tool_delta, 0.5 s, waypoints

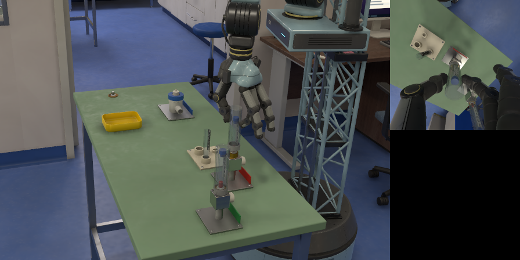R 131 589 1332, 0 100 0, 78 0 -63, 28, tips 0 -27 175, 30 95 176, 0 24 178, -30 95 177. Camera 791, 1 43 90, 100 -3 0

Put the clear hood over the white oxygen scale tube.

R499501514500500513485t500514495i500501499m500477491r500500500
